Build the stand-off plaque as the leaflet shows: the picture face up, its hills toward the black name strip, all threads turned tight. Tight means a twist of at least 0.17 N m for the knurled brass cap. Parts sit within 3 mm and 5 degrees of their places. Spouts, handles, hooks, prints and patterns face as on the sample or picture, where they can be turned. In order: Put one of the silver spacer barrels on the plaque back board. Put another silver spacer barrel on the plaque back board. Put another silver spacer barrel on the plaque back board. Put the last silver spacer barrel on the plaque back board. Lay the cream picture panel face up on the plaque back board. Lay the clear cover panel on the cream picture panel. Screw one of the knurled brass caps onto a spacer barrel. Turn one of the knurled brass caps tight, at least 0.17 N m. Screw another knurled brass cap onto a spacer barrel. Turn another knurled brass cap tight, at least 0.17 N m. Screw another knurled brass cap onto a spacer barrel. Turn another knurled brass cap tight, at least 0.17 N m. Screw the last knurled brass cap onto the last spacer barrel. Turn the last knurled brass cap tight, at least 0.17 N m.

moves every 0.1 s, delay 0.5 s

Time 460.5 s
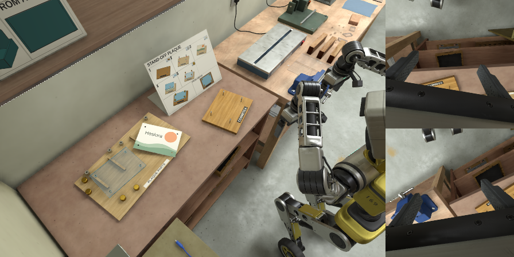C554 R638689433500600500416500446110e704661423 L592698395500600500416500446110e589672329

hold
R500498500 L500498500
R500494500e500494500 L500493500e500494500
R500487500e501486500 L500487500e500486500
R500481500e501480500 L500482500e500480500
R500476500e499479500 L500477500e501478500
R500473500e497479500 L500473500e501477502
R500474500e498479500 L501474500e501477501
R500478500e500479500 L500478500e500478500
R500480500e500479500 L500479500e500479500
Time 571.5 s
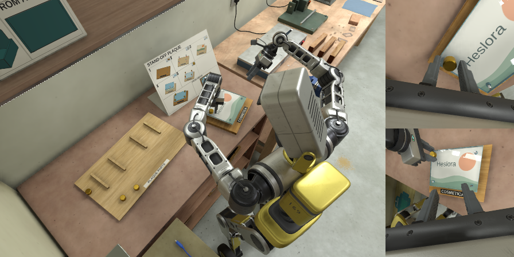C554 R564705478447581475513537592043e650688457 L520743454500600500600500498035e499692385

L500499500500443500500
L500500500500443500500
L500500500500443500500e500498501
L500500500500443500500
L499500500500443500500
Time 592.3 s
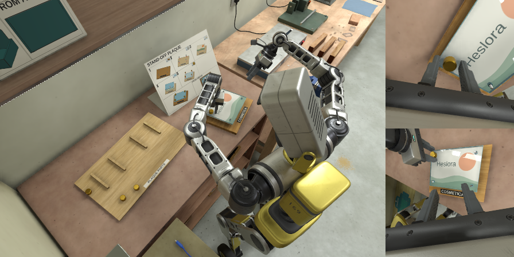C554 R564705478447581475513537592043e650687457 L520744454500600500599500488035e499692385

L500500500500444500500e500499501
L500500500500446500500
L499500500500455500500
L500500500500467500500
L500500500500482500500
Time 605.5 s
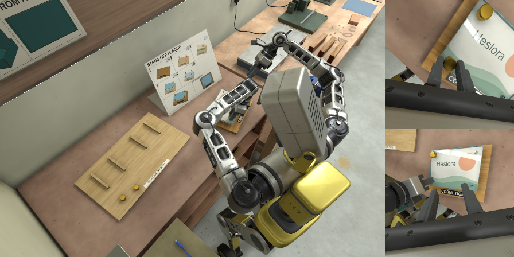C554 R564706478447581475513537592043e650687457 L544739442474597502507500600024e508683390

hold
L500501500
L500503500500500500530
hold
hold
hold
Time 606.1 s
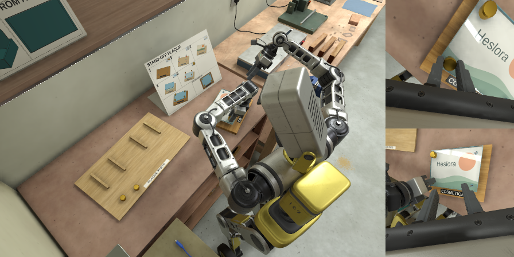C554 R564705478447581475513537592043e650687457 L544742442474597502507500600024e508685390

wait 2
L500500499500486499500
L500500499500470497500
L500500498501457496500
Re499500500 L501501497501449497500e504504502
L502501498502444498500
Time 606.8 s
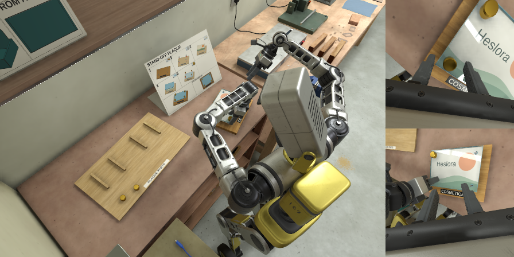C554 R564705478447581475513537592043e650687457 L544742442474597502507500600054e508685390

L502500499503443498500
L502500499503444498500
L501500499504444498500e489504496
L501500501504443499500
L501500501504443500500
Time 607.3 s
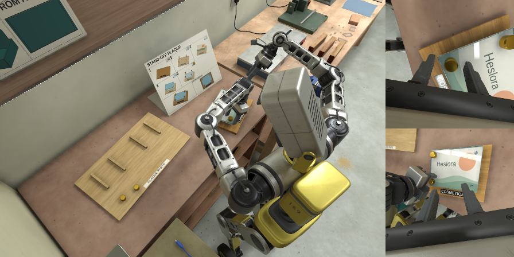C554 R563705478447581475513537592043e650687457 L544742441481598489451500587054e509687390

L501501502504443501500e486501493
L500500502505444502500
L499500502504444503500
L499499501503443503500
L500500501502443503500
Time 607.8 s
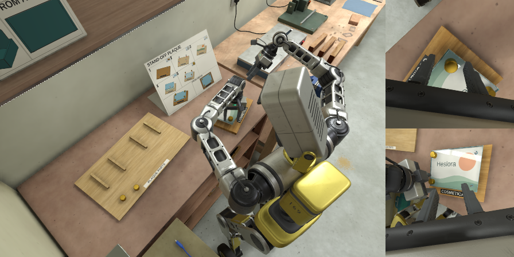C554 R564705478447581475513537592043e650687457 L545742441501599486400500491054e506690389

L499500501501443502500e496496498
L499500501500443502500
L498500500500445503500
L499501500499455503500
L499500500499467503500
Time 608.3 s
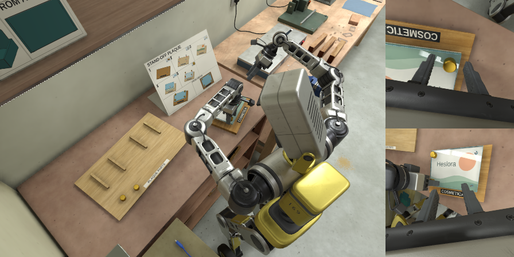C554 R564705478447581475513537592043e650688457 L545742442505600497457500409054e500691385

L499500500499482502500
hold
hold
hold
L500500500500512500469
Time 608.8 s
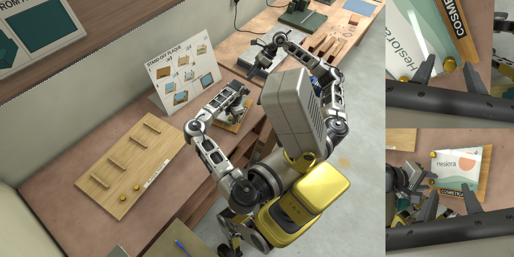C554 R564706478447581475513537592043e650687457 L544743442501600500547500412054e499690385

L500500500500526500500e499497500
L500500500500540500500
L500500500500550500497
L500500500500556500500
L500500500500557500500e500499501
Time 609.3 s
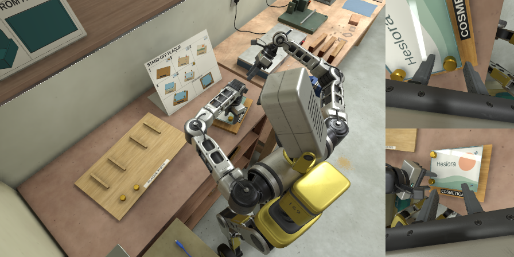C554 R564705478447581475513537592043e650687457 L544743442500600500554500416052e500690386

L500500500500557500496
L500500500500557500508
L500500500500557500500e500499501
L500500500500557500500
L500500500500557500500
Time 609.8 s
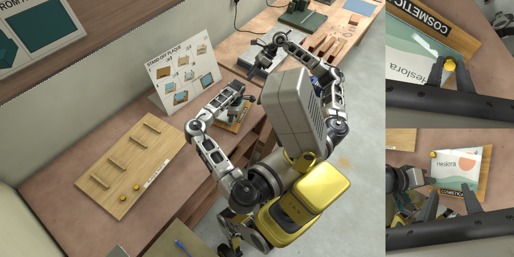C554 R564706478447581475513537592043e650687457 L544743442500600500474500403023e499690385

L500500500499557500500
L500500500499557500500e501498501
L500500500500557500500
L500500500500557500500
L500500500500557500500
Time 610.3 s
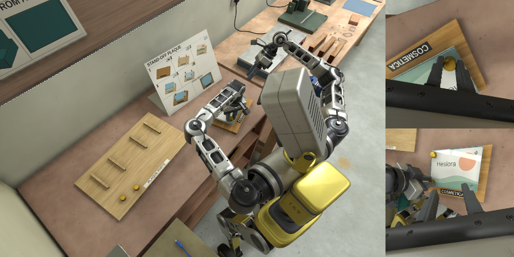C554 R564705478447581475513537592043e650687457 L544743442500600501403500474024e499689385

L500500500500557500500e500498501
L500500500500557500500
L500500500500557500500
L500500500500557500500
L500500500500557500500e500498501
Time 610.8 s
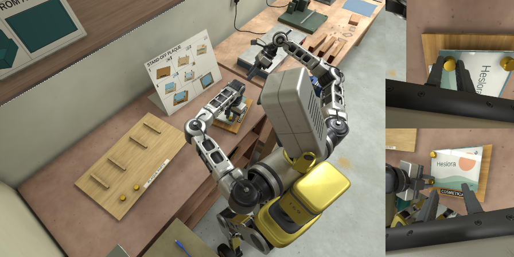C554 R564706478447581475513537592043e650687457 L544743442500600500429500571024e499689385

L500500500500557500500
L500500500500557500500
L500500500500557500500
L500500500500557500500e499499500
L500500500500557500500
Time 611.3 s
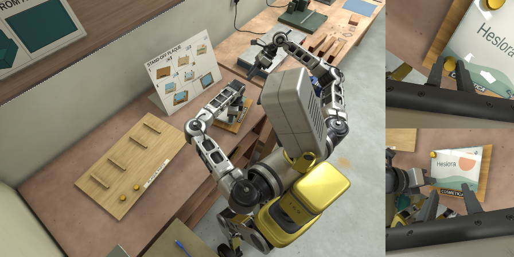C554 R564706478447581475513537592043e650687457 L544743442500600500526500597024e499690385

L500500500500557500500
L500500500500555500500e499499500
L500500500500546500500
L500500500500533500500
L500500500500518500500
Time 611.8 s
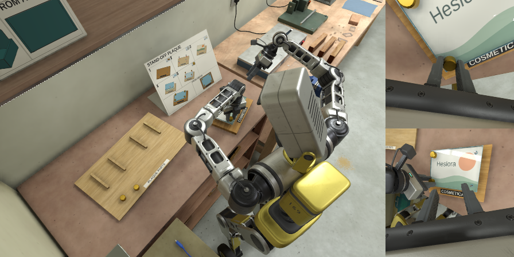C554 R564706478447581475513537592043e650687457 L544743442500600500593500536024e499689385

hold
hold
hold
L500500500500484500511
L500500500500467500500e500498501
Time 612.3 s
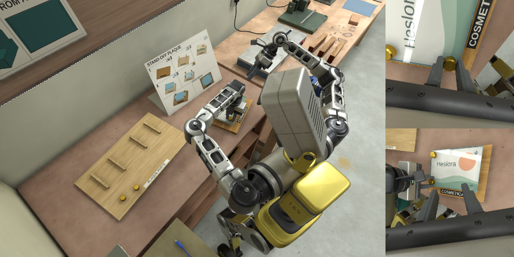C554 R564705478447581475513537592043e650687457 L544743442500600500586500449024e499689385

L500500500500454500500
L500500500500447500500
L500500500500444500500e500500501
L500500500500444500500
L500500500500443500500
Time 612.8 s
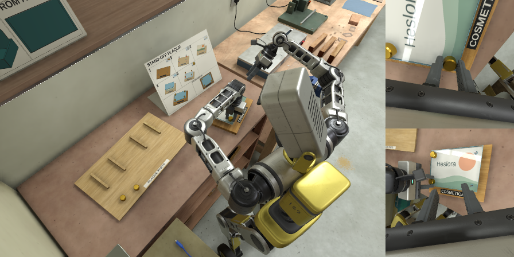C554 R564705478447581475513537592043e650687457 L544743442500600500592500460034e499689385

L500500500500443500500e500499501
L500500500500443500500
L500500500500443500500
L500500500500443500500e500499501
L500500500500443500500
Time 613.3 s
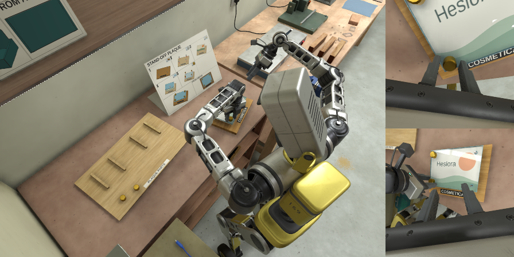C554 R564706478447581475513537592043e650687457 L544743442500600500584500554035e499689385

L500500500500443500500
L500500500500443500500e499500500
L500500500500443500500
L500500500500443500500
L500500500500443500500e500499501
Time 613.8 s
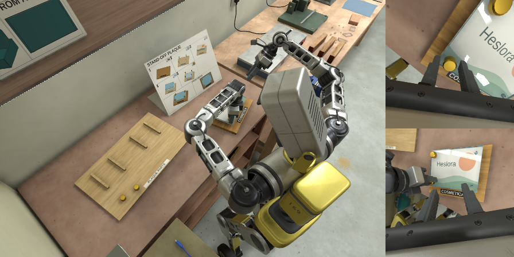C554 R564705478447581475513537592043e650687457 L544743442500600500495500600035e499689385

L500500500500443500500
L500500500500443500500
L500500500500443500500e500500500
L500500500500443500500
L500500500500443500500
